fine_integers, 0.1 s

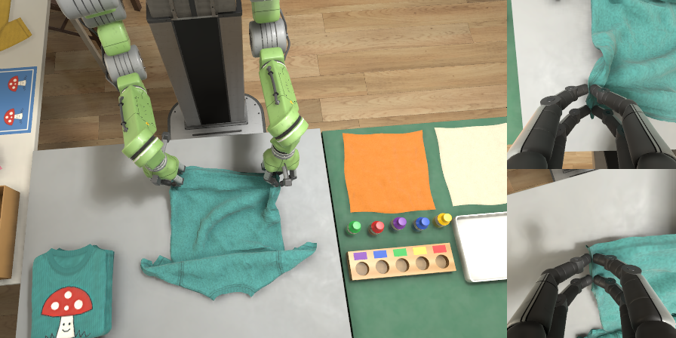R 368 -111 59, -2 8 -100, 24 97 7, 0, tips 19 -7 147, 18 9 148, -18 10 146, -18 -6 146. L 406 193 82, 17 -6 -98, 2 -100 7, 0, tips 19 4 148, 18 -11 148, -18 -8 148, -18 8 148. Base. Camera 739 90 1179, -32 3 -95, 10 100 0
36796,-11070,5890,-3740,-30928,-1141,0,1857,-674,14669,1842,873,14751,-1842,951,14568,-1842,-569,14631,40637,19339,8207,30658,347,2692,0,1851,409,14799,1842,-1067,14806,-1842,-776,14768,-1842,769,14763,0,0,0

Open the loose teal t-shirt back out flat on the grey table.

36992,-11070,5936,-3722,-30929,-1127,0,1809,2551,12518,1842,-3646,11262,-1842,-3220,11584,-1842,3606,11358,40737,19352,8245,30668,357,2707,0,1861,-3097,12325,1842,3733,11166,-1842,3749,11153,-1842,-3760,11147,-42,-1,0
